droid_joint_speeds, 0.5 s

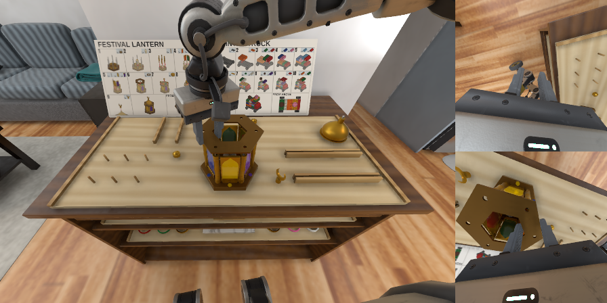R joints 121 17 -111 101 -68 70 54, 419 -16 176, 11 5 -99, -37 93 1, 36. L joints 111 96 -90 119 -81 110 -101, 292 425 194, 0 0 -100, 81 -58 0, 30. Torso joints 353. Base. Head -9 46. Camera 120 -13 427, 69 -11 -72, -16 -99 0

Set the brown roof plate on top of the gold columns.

[-0.04, 0.00, -0.03, 0.02, -0.05, -0.05, 0.03, 0.77, 0.00, 0.00, 0.00, 0.00, 0.00, 0.00, 0.00, 0.73, 0.000, 0.000, 0.000, 0.000, 0.00, 0.00]
